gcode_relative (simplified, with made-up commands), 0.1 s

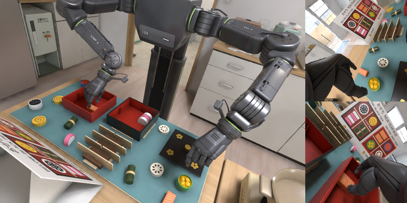R 482 -66 786, 8 -16 -98, 100 3 8, 21, tips 12 16 105, 12 62 106, 5 37 62, -8 34 55, -18 33 50. L 557 403 871, 0 0 -100, -87 50 0, 36, tips 12 -6 105, 12 -72 106, 5 -37 63, -8 -34 55, -18 -33 50. Base. Camera 927 381 1281, -75 -31 -59, -48 86 17

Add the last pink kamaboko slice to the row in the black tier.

T1 G91 G1 X20.7 Y5.1 Z5.2 A2.7 B-0.6 C1.8 S20.7
T2 G91 G1 X0.0 Y0.0 Z0.0 A0.0 B0.0 C0.0 S36.0
